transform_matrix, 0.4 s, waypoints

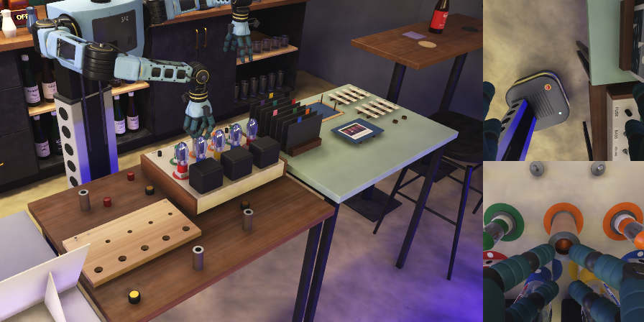R 516 -12 156, 7 -2 -100, 25 97 0, 11, tips 19 -15 130, 19 12 130, -19 12 129, -19 -12 130. L 372 400 305, 0 0 -100, 93 -37 0, 112, tips 19 66 131, 19 -66 131, -19 -66 131, -19 66 131. Base. Camera 1388 -1096 952, -45 71 -54, 82 57 7
right matrix: -0.966 0.250 0.072 0.516 0.249 0.968 -0.016 -0.012 -0.074 0.003 -0.997 0.156; gripper: 0.011; thumb: 0.019 -0.015 0.130; index: 0.019 0.012 0.130; middle: -0.019 0.012 0.129; ring: -0.019 -0.012 0.130
left matrix: 0.374 0.927 -0.001 0.372 0.927 -0.374 -0.001 0.400 -0.001 -0.001 -1.000 0.305; gripper: 0.112; thumb: 0.019 0.066 0.131; index: 0.019 -0.066 0.131; middle: -0.019 -0.066 0.131; ring: -0.019 0.066 0.131
base: 0.000 0.000 0.000

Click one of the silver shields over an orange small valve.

right matrix: -0.966 0.250 0.073 0.517 0.249 0.968 -0.015 -0.012 -0.074 0.003 -0.997 0.146; gripper: 0.018; thumb: 0.019 -0.017 0.131; index: 0.019 0.018 0.131; middle: -0.019 0.016 0.131; ring: -0.019 -0.017 0.131
left matrix: 0.374 0.927 -0.001 0.372 0.927 -0.374 0.000 0.400 0.000 -0.001 -1.000 0.305
